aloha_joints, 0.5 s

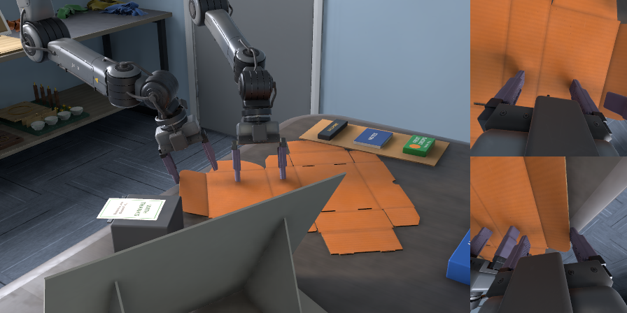R joints 2 -3 -8 81 -28 -68 73, 462 -85 38, 19 25 -95, -59 -75 -31, 82. L joints 18 -4 -19 56 -15 -50 -5, 559 29 19, 33 -25 -91, -61 -79 0, 94. Torso joints 550. Base. Camera 1425 -805 631, -68 60 -42, 67 74 -3
[0.322, -0.077, -0.333, 0.979, -0.254, -0.877, -0.080, 1.00, 0.040, -0.053, -0.137, 1.407, -0.488, -1.185, 1.276, 0.87, 0.550, 0.000, 0.000, 0.000]

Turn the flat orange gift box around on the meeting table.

[0.315, -0.080, -0.344, 0.955, -0.243, -0.864, -0.081, 1.00, -0.041, -0.100, 0.028, 1.478, -0.704, -0.918, 1.286, 0.85, 0.549, 0.000, 0.000, 0.000]
